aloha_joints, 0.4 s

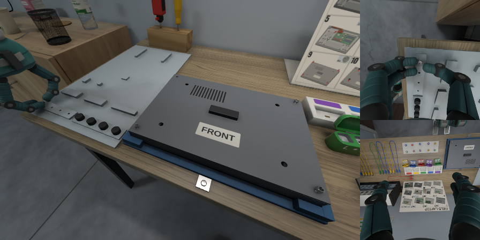R joints 150 92 -101 89 -61 115 119, 398 -388 484, 0 0 -100, 0 100 0, 126, tips 0 -75 146, 12 74 147, -12 74 147. L joints 44 103 -69 120 -100 50 36, 289 450 6, -4 1 -100, 100 0 -4, 9, tips 0 14 129, 12 -13 131, -12 -12 131. Torso joints 454. Base. Head 22 49. Camera 179 29 236, 61 24 -75, 37 -93 0
[0.769, 1.791, -1.199, 2.099, -1.737, 0.876, 0.621, 0.07, 0.000, 0.014, 0.129, 0.012, -0.013, 0.131, -0.012, -0.012, 0.131, 2.615, 1.609, -1.768, 1.556, -1.064, 2.008, 2.082, 1.00, 0.000, -0.075, 0.146, 0.012, 0.074, 0.147, -0.012, 0.074, 0.147, 0.454, 0.000, 0.000, 0.000, 0.379, 0.851]

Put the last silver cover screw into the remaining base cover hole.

[0.769, 1.791, -1.199, 2.099, -1.737, 0.876, 0.621, 0.00, 0.000, 0.006, 0.129, 0.012, -0.005, 0.131, -0.012, -0.004, 0.131, 2.615, 1.609, -1.768, 1.556, -1.064, 2.008, 2.082, 1.00, 0.000, -0.075, 0.146, 0.012, 0.074, 0.147, -0.012, 0.074, 0.147, 0.454, 0.000, 0.000, 0.000, 0.379, 0.851]
